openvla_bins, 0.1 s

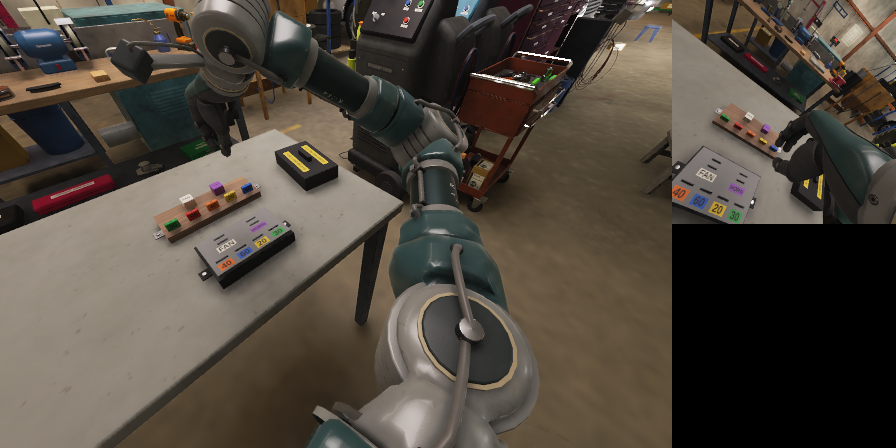R -207 -141 442, -8 63 77, -70 -59 41, 15, tips 15 32 124, 24 62 125, 6 62 125, -10 40 66, -21 39 60. Base. Camera 460, 0 -69 -72

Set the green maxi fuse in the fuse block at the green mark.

114 135 134 128 128 128 40 128 128 128 128 128 128 128 128 128 128 128 128 128 128 128 128 128 128
